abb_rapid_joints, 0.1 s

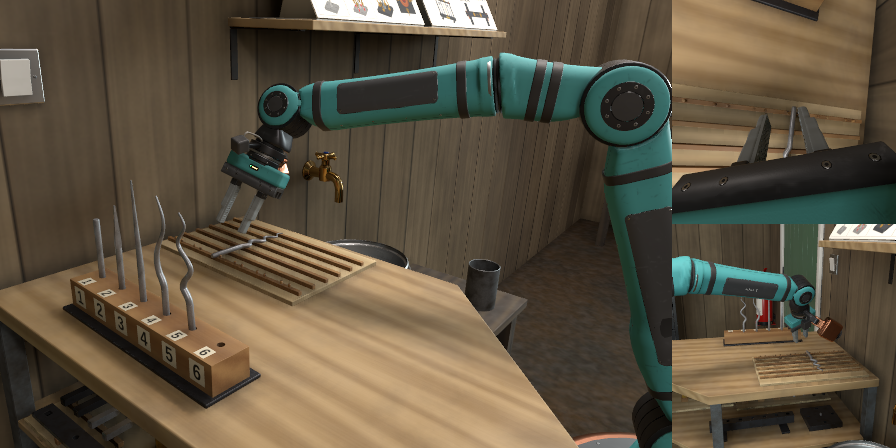R joints 0 15 85 25 62 80, 882 86 944, 31 37 -88, 95 -2 32, 36. Base. Camera 409 942 1282, 29 -90 -33, -95 -32 4
MoveAbsJ [-0.3,15.4,85.2,24.6,62.1,79.6], vmax, fine, tool0;
g_MoveTo 36.2;
Set_base [0.0,0.0,0.0];

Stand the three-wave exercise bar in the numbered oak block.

MoveAbsJ [2.6,19.9,80.6,24.7,70.7,97.0], vmax, fine, tool0;
Set_base [0.1,0.0,0.0];
